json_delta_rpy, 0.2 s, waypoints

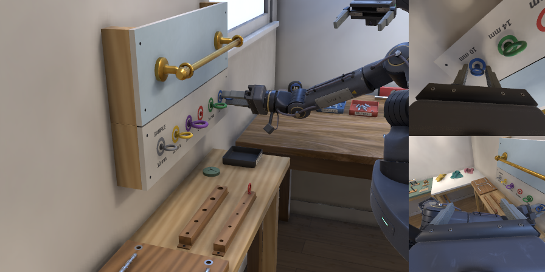R 222 -210 458, 53 77 -35, 82 -58 -2, 110. L 575 -298 229, 96 -27 0, 21 72 67, 40. Camera 519 1079 638, 9 -93 -36, -100 -9 -3

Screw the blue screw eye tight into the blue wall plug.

{"right": {"position": {"x": 0.7, "y": -0.1, "z": -0.1}, "rotation": {"roll": -0.1, "pitch": 0.0, "yaw": 0.0}}, "left": {"position": {"x": 0.2, "y": -0.7, "z": 0.5}, "rotation": {"roll": -27.9, "pitch": 7.6, "yaw": -1.9}}}
